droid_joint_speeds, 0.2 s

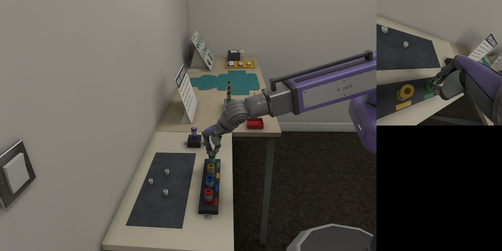R joints -20 77 51 -35 -59 68, 637 127 77, 0 -1 -100, 83 -56 1, 7, tips 16 34 122, 24 57 122, 6 57 123, -8 28 64, -17 31 56. Torso joints 697. Base. Camera 423 1030 671, 28 -84 -46, -96 -29 -6

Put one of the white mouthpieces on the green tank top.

[0.02, 0.00, -0.008, 0.04, 0.05, 0.00, 0.91, 0.000, -0.040, 0.010, 0.000, 0.015, 0.005, 0.000, 0.025, 0.010, -0.002, -0.001, 0.007, -0.010, 0.000, -0.003, 0.000, 0.000, 0.000, 0.00]
